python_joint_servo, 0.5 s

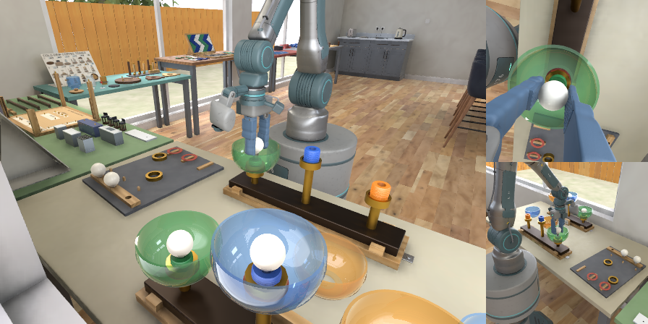R joints -26 8 131 0 41 95, 365 165 158, 1 0 -100, 93 36 1, 40. Torso joints 119. Base. Camera 737 805 484, -43 -79 -44, -88 47 1
arm.servo_j([-0.457, 0.132, 2.288, 0.001, 0.713, 1.661])
arm.gripper.move(0.040)
torso.move(0.119)
base.move(0.000, 0.000, 0.000)

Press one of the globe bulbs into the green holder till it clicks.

arm.servo_j([-0.456, 0.140, 2.292, 0.001, 0.702, 1.660])
arm.gripper.move(0.031)
